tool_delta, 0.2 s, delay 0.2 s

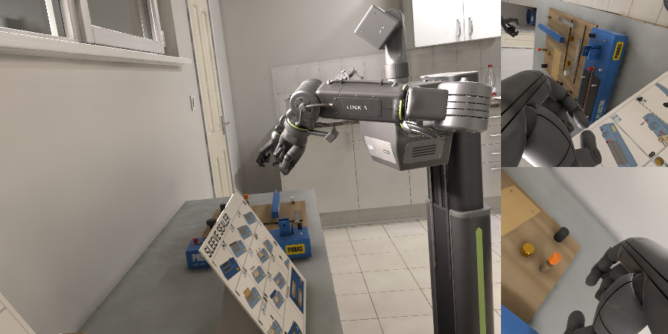R 31 366 1932, 0 100 0, -100 0 3, 18, tips 14 18 91, 14 61 91, 5 37 62, -8 34 56, -18 33 50. L 46 226 1072, -57 82 -6, -20 -21 -96, 0, tips 15 -31 90, 16 -48 92, 5 -37 63, -9 -34 56, -18 -33 50. Base. Camera 535, -2 18 98, 99 13 0

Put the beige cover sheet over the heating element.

R498501501500500500501t500500500i500500500m501500500r499500500l500500500 L499498500500500500501t500500500i499500500m500500500r500501500l500500501 B472388525
